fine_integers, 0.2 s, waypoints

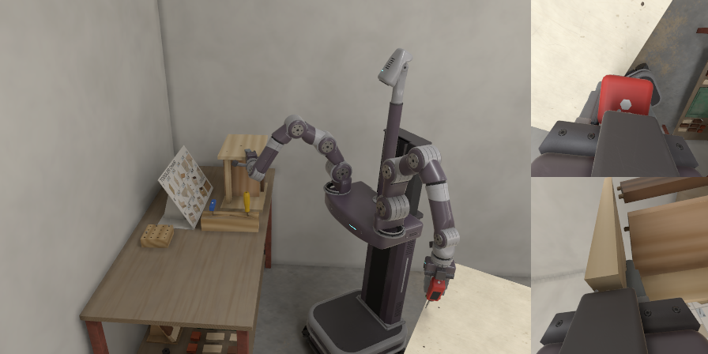R 388 -508 1064, -21 -98 0, 0 0 -100, 22. L 90 480 874, 0 0 -100, 77 -64 0, 46. Base. Camera 1125 1264 1908, -38 -81 -45, -90 43 0
38807,-50846,106444,-2271,-21049,21093,2227,9043,47989,87400,28418,13385,28,4576,0,0,0

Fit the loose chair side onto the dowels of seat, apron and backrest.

38801,-50763,106527,-2335,-20890,21338,0,9016,48017,87488,28461,13409,106,3580,-4,-13,2
